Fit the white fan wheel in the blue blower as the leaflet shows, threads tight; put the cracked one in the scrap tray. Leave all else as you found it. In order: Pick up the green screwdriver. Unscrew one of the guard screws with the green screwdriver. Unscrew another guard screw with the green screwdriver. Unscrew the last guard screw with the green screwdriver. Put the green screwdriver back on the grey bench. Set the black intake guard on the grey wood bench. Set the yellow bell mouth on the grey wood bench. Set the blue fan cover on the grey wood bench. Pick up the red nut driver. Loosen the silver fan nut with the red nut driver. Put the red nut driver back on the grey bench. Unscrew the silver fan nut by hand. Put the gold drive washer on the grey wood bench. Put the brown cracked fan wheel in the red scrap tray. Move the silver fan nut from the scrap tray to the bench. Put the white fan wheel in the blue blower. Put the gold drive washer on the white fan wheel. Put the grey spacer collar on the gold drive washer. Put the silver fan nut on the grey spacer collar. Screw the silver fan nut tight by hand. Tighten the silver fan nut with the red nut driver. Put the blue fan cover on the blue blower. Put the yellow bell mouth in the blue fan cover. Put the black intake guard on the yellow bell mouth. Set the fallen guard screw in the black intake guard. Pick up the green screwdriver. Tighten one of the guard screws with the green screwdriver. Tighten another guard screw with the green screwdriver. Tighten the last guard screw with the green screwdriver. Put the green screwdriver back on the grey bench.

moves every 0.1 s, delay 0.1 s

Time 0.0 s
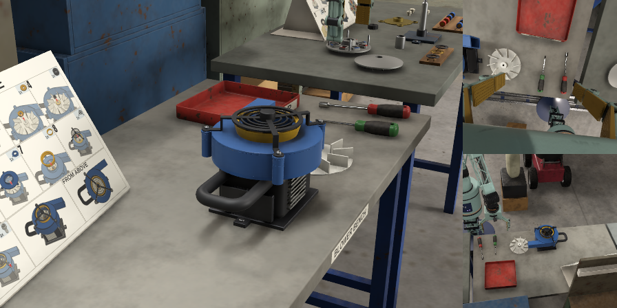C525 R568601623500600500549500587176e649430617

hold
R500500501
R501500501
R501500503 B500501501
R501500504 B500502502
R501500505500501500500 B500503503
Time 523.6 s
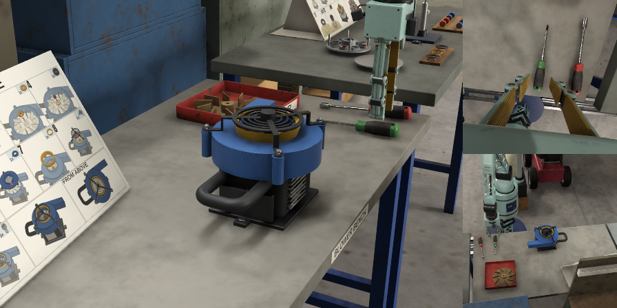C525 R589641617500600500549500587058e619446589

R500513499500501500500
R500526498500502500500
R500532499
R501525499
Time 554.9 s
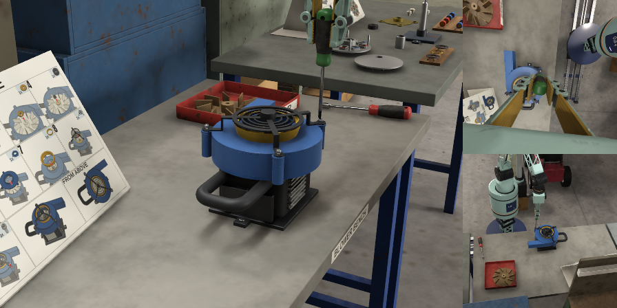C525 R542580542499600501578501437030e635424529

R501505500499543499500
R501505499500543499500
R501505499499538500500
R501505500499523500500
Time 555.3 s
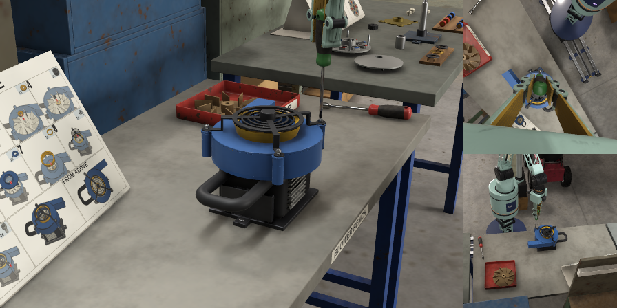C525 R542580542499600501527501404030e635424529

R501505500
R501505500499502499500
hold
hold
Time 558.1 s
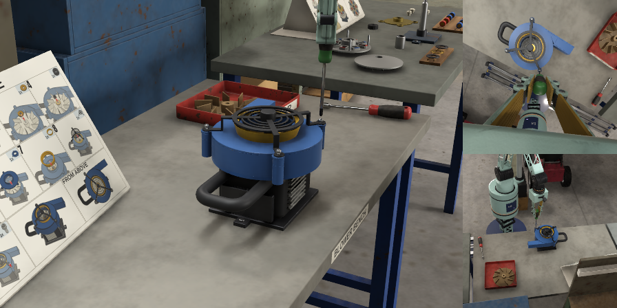C525 R542579542501600500507500600030e635424529

R500499500500458500500
R500499500500458500500
R500500500500458500500
R500500500500458500500
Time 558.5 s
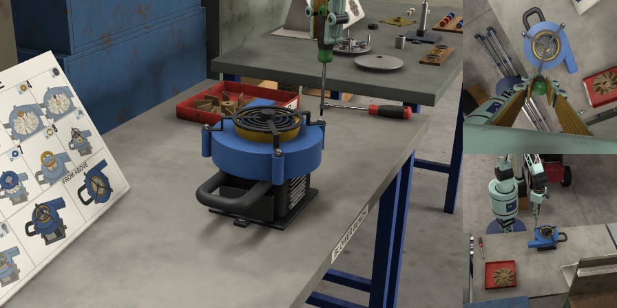C525 R542579542501600501448500585030e635424529

R500500500500458500500
R500500500500458500500
R499501500500458500500
R499503500500458500500
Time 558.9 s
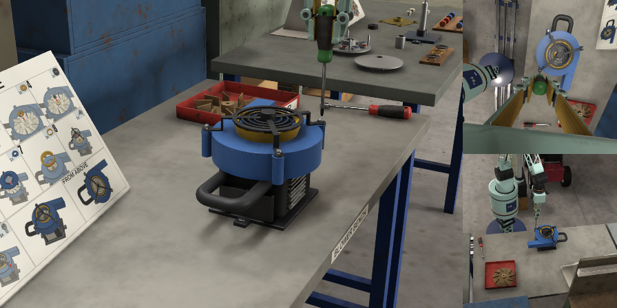C525 R542579542500600501408500539030e636423529

R500507500500458500500
R500508500500466501500
R500505500500496501500
R501502500500525500500
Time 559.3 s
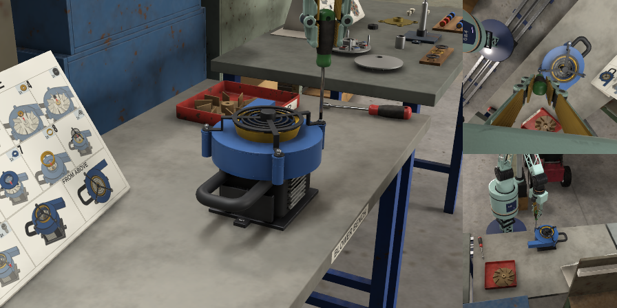C525 R542581542500600501401500483030e634424529

R500502500500540500500
R500502500500543500500
R501502500500544500500
R501502500499544500500
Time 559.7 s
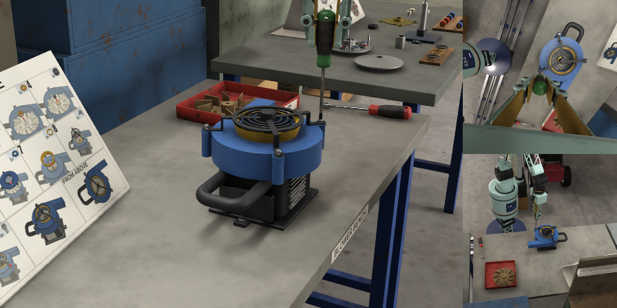C525 R542581542500600501404500528030e634424529

R500502500499543500500
R500502500500543500500
R500502500500543500500
R501502500500543501500
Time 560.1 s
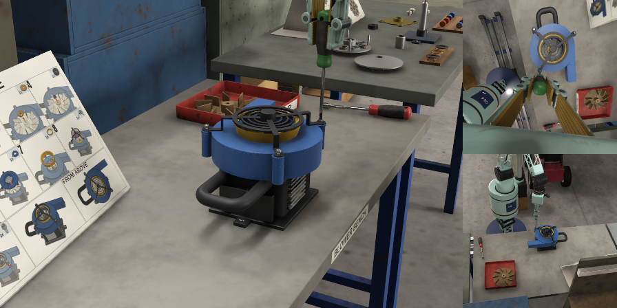C525 R542581542501600501438500578030e634424529

R501502501499543501500
R500502500500544500500
R500502500500544500500
R500502500500543500500
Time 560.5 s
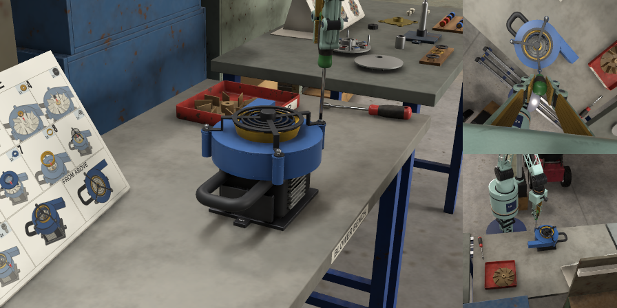C525 R542581542501600500495500600030e634424530

R501502500500543501500
R500502500500543500500
R500502500500544500500
R500502500500544500500
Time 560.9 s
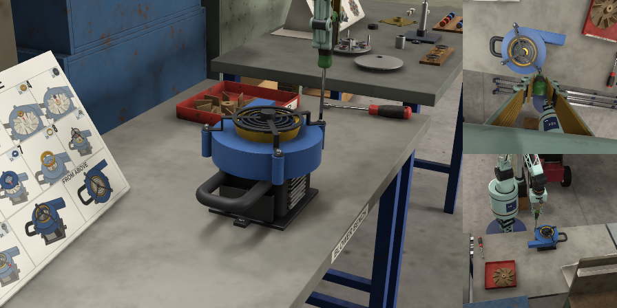C525 R542581542501600500553500585030e634424530

R500502500500543500500
R500502500501543500500
R500502500500544500500
R501502500500544500500
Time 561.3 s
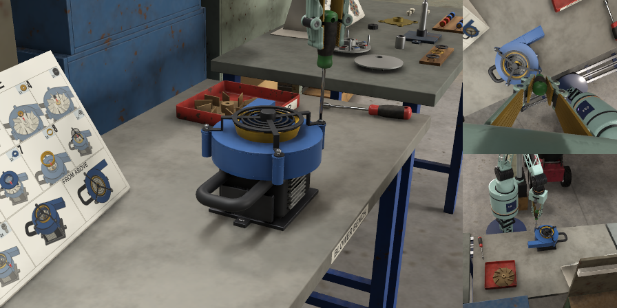C525 R542581542501600499592500539030e634424530

R501502500501543500500
R500502500501543500500
R500502500500543500500
R500502500500544500500
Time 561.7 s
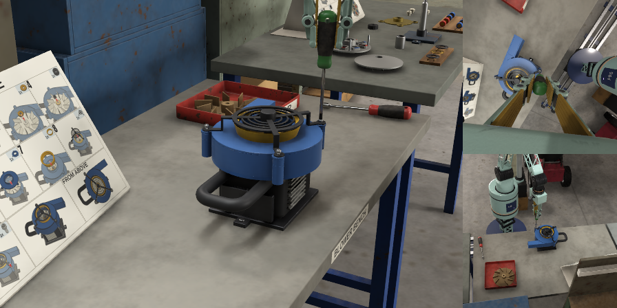C525 R542581542500600500598500478030e635424530

R501502500500544500500
R501502500500543500500
R500502500500543500500
R500502500500543499500
